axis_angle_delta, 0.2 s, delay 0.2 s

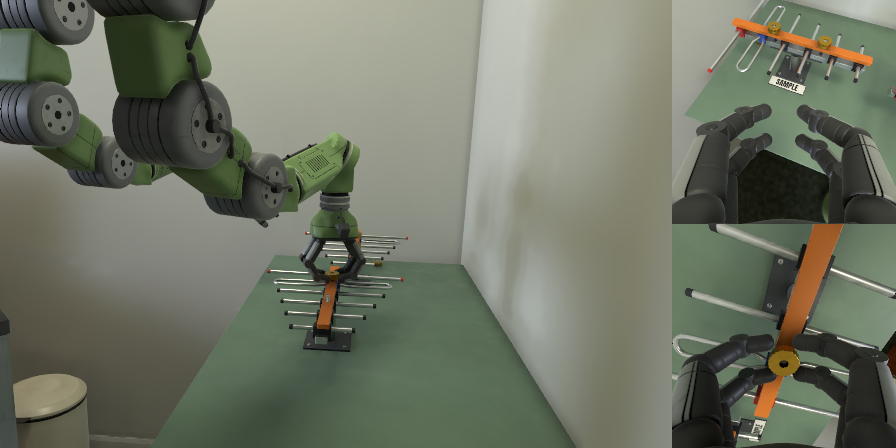R 533 -8 105, 0 0 -100, -89 45 0, 16, tips 19 -16 130, 18 16 131, -18 16 131, -18 -16 130. L 608 329 175, 64 -30 -71, -43 -90 1, 26, tips 18 21 147, 18 -21 147, -18 -21 147, -18 21 146. Base. Camera -179 -788 444, 66 72 -20, 74 -67 4

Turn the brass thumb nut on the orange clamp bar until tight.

right position: 0.0 0.0 0.1; rotation: 0.00 0.00 1.00 40.1; gripper: 0.3; thumb: 0.0 0.6 0.0; index: 0.0 -0.8 0.0; middle: 0.0 -0.2 0.0; ring: 0.0 0.8 0.0
left position: 0.0 0.0 0.0; gripper: 2.6; thumb: 0.0 0.0 0.0; index: 0.0 0.0 0.0; middle: 0.0 0.0 0.0; ring: 0.0 0.0 0.0
base: 0.0 0.0 0.0
